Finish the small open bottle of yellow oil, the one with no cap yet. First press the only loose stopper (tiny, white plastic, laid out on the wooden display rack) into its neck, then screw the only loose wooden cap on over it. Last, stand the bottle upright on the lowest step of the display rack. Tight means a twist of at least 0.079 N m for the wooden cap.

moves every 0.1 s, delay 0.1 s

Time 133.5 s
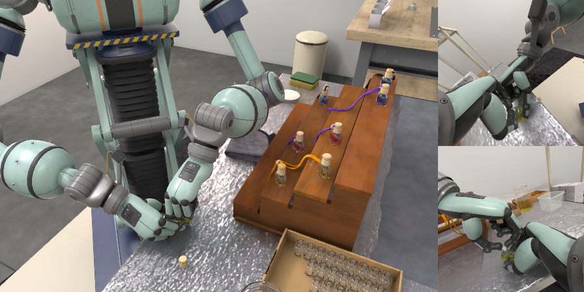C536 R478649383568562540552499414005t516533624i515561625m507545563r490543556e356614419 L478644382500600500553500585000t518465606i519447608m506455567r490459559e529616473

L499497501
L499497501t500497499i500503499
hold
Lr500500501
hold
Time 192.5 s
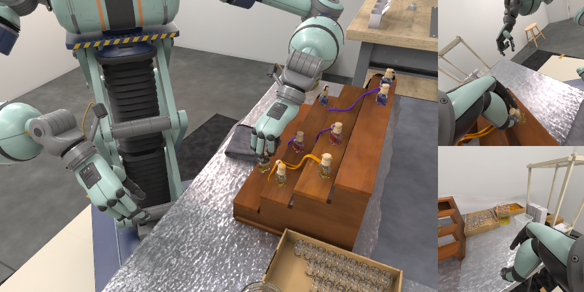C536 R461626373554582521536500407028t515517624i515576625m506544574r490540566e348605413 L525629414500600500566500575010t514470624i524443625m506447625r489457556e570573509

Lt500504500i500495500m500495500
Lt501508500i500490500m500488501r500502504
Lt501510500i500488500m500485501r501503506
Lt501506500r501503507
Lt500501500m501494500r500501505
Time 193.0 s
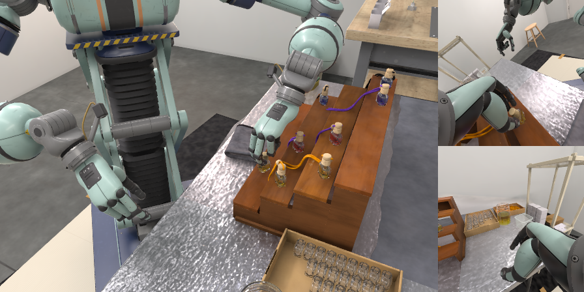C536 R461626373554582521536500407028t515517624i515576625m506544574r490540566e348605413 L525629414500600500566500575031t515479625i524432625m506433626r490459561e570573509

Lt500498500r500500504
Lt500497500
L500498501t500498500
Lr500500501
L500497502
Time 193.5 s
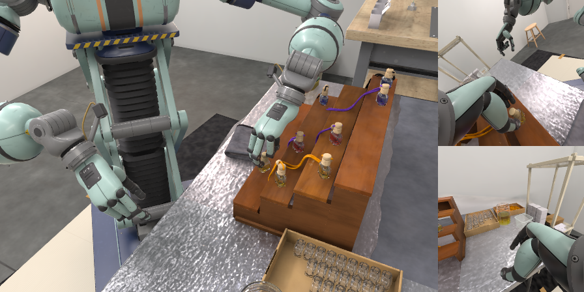C536 R461626373554582521536500407028t515517624i515576625m506544574r490540566e348605413 L525629414500600500567500575032t515477625i524430625m507430626r490460565e570573509

L500496502
L500493501
L499488501
L498482501499500501500
L495478501499498503500
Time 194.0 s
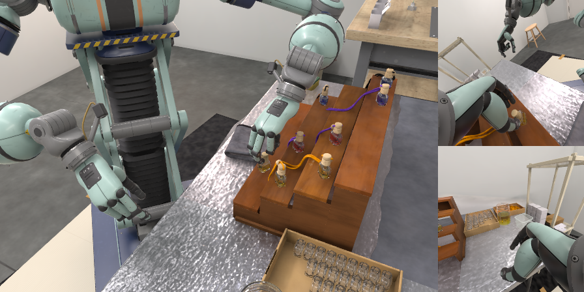C536 R461626373554582521536500407028t515517624i515576625m506544574r490540566e348605413 L524626414500600500566500575032t515477625i524429625m507430626r490460566e570572509

L489476500498496507500
L482475498496494510500
L478476497495492513500
L476477497495492514500
L475478497495492514500
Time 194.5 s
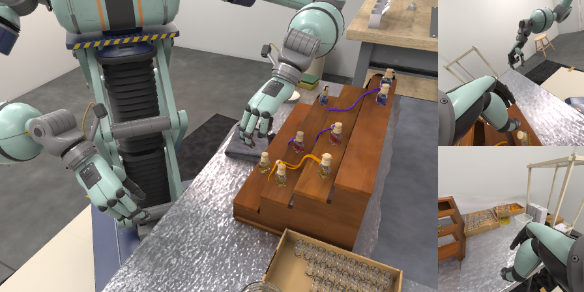C536 R461626373554582521536500407028t515517624i515576625m506544574r490540566e348605413 L515612412483598493557516580032t515477625i524429625m507430626r490460566e571569511

L478480497495493513500
L484486499496494510500
L490490500498496507500
L495495501
hold
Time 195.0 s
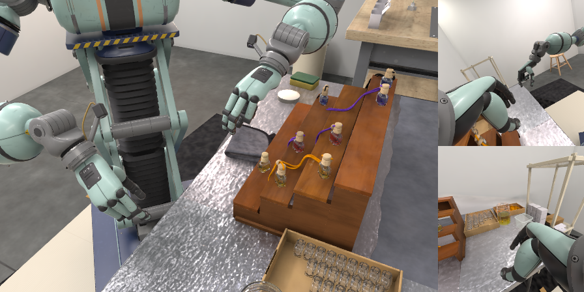C536 R461626373554582521536500407028t515517624i515576625m506544574r490540566e348605413 L506604410467593485545530584032t515477625i524429625m507430626r490460566e571569512

L500500501499500500500
hold
hold
hold
hold
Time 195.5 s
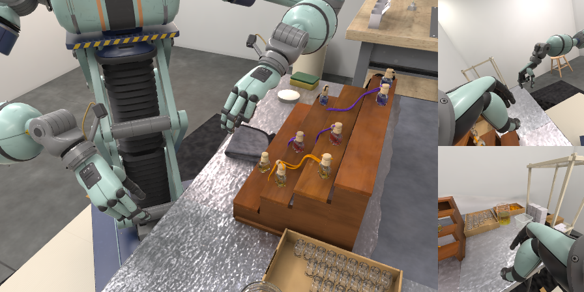C536 R461626373554582521536500407028t515517624i515576625m506544574r490540566e348605413 L506604410467593484545531584032t515477625i524429625m507430626r490460566e571569512

hold
hold
hold
hold
hold
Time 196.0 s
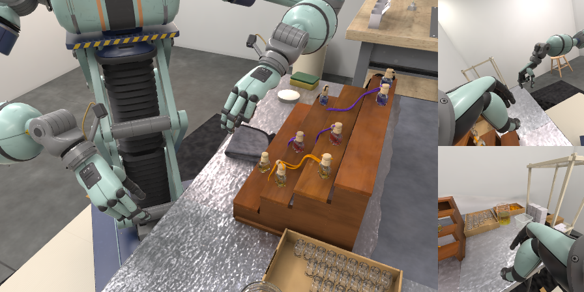C536 R461626373554582521536500407028t515517624i515576625m507544574r490540566e348605413 L506604410467593484545530584032t515477625i524429625m507430626r490460566e571569512

hold
hold
hold
hold
hold
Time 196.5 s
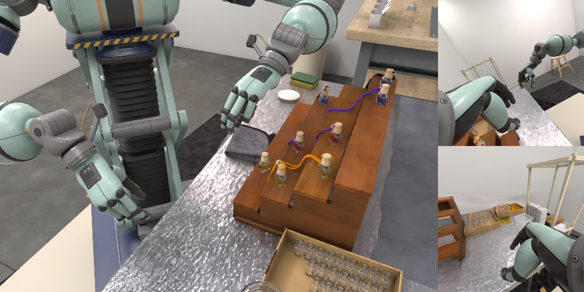C536 R461626373554582521536500407028t515517624i515576625m506544574r490540566e348605413 L506604410467593484545530584032t515477625i524429625m507430626r490460566e571569512

hold
hold
hold
hold
hold
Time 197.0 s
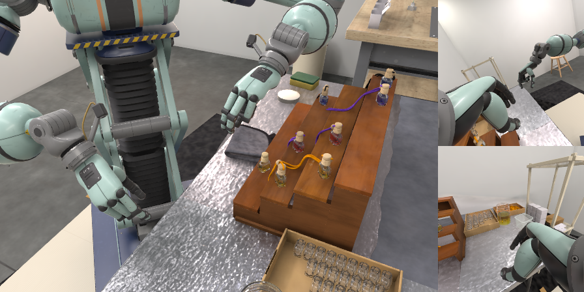C536 R461626373554582521536500407028t515517624i515576625m506544574r490540566e348605413 L506604410467593484545530584032t515477625i524429625m507430626r490460566e571569512

done
